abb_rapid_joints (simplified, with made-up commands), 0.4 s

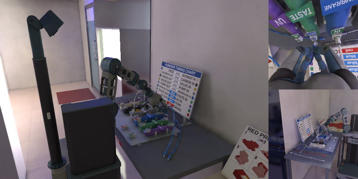R joints 69 0 4 129 26 13 -18, 136 -589 132, -21 -61 -76, 48 -75 46, 4, tips 0 -9 158, 11 0 159, 0 15 158, -13 0 159. Torso joints 571. Base. Camera -966 128 728, 87 -38 -32, -40 -91 -2
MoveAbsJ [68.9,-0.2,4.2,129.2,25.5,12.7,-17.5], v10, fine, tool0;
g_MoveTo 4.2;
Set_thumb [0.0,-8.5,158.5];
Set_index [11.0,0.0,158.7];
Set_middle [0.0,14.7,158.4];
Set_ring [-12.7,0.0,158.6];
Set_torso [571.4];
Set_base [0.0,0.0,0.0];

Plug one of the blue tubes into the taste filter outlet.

MoveAbsJ [66.6,-0.6,6.4,129.5,30.2,10.8,-17.9], v30, fine, tool0;
g_MoveTo 0.0;
Set_thumb [0.0,-0.6,154.5];
Set_index [0.7,0.0,153.4];
Set_middle [0.0,5.2,153.8];
Set_ring [-1.9,0.0,153.4];
Set_base [-0.2,0.0,0.0];
